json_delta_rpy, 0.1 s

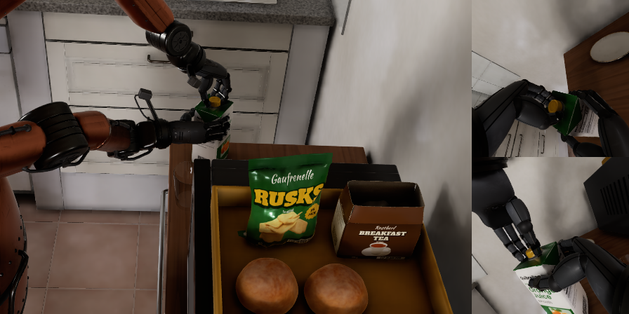R 557 347 1024, 55 81 -19, 84 -54 12, 59, tips 16 4 105, 17 76 105, 3 75 105, -9 75 102. L 561 356 1060, 3 -5 -100, -86 -51 0, 19, tips 13 -25 104, 17 -57 105, 3 -55 105, -11 -51 102. Camera 463 -847 2019, 10 73 -68, 99 -5 9

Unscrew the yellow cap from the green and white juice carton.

{"right": {"grip": 0.54}, "left": {"grip": 0.04, "thumb": {"thumb_x": -0.9, "thumb_y": 7.1, "thumb_z": 5.7}, "index": {"index_x": 0.1, "index_y": -4.1, "index_z": 1.9}, "middle": {"middle_x": -0.6, "middle_y": -2.3, "middle_z": 1.0}}}
